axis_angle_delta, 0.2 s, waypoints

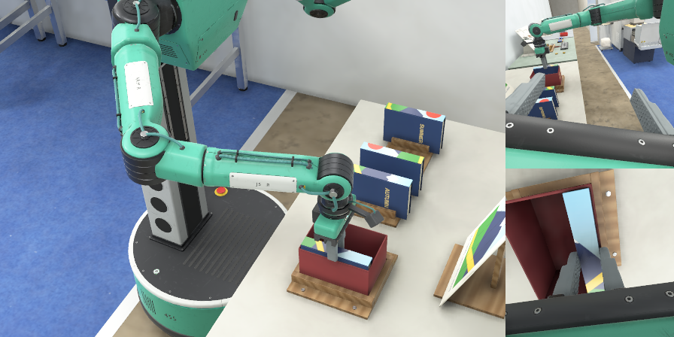R 669 -447 124, 0 1 -100, 3 -100 -1, 26. L 440 204 339, -10 -99 -7, -96 11 -27, 110. Base. Camera 1125 -1441 1338, -40 63 -67, 87 48 -8

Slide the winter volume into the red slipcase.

right position: 0.0 0.0 -0.1; rotation: -0.92 0.39 0.01 0.4; gripper: 3.6
left position: 0.0 0.0 0.0; rotation: -0.33 -0.94 -0.01 0.1
base: 0.0 0.0 0.0
